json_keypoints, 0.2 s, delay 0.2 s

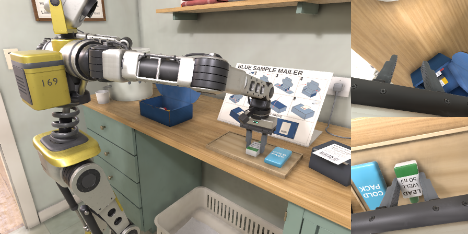R 438 -505 893, 0 0 -100, -10 100 0, 39. L 463 254 1021, 17 0 -99, 62 -78 11, 50. Base. Camera -281 -837 1304, 65 67 -36, 71 -70 -2
{"right": {"points": [438.2, -504.8, 1012.8, 440.7, -534.0, 892.7, 435.1, -475.3, 892.8]}, "left": {"points": [442.9, 253.9, 1138.9, 484.7, 226.4, 1024.4, 441.7, 280.8, 1016.9]}, "base": [0.0, 0.0, 0.000]}

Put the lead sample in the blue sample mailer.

{"right": {"points": [439.8, -468.0, 1102.5, 444.0, -477.7, 982.5, 436.9, -457.8, 982.5]}, "left": {"points": [442.7, 254.1, 1139.5, 484.6, 226.6, 1025.0, 441.5, 281.0, 1017.4]}}
